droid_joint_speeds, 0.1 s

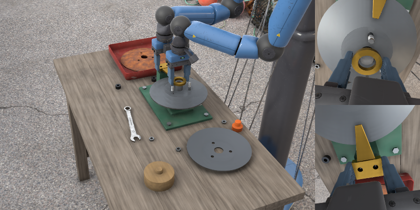R joints -5 -8 108 0 -101 -84, 385 -188 124, 0 0 -100, 100 -1 0, 52. L joints -40 7 95 0 -103 -51, 387 -41 144, -1 0 -100, -100 1 1, 55. Torso joints 805. Base. Camera 980 1178 994, -31 -75 -58, -93 38 1

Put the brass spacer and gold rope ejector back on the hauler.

[0.00, -0.01, -0.07, 0.00, 0.08, 0.00, 0.56, 0.01, 0.01, -0.08, 0.00, 0.07, -0.01, 0.52, 0.000, 0.000, 0.000, 0.00]
